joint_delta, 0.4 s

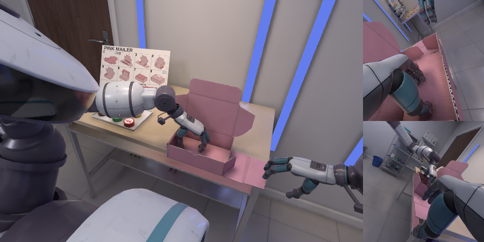R joints 51 76 -24 99 136 -66 -79, 610 -398 865, 8 41 -91, 19 89 42, 76, tips 21 10 153, 30 107 155, 6 106 154. L joints 102 36 -77 104 78 -57 -8, 699 -43 823, 2 0 -100, -30 96 -1, 59, tips 21 -18 153, 30 -98 155, 5 -97 155. Torso joints 352. Base. Camera 43 -249 1445, 76 30 -58, 39 -92 4

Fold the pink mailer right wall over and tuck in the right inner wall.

R359518546441627492331501t500500500i500500500m500500500 L490503499498497514494501t502501500i501500500 B500500500
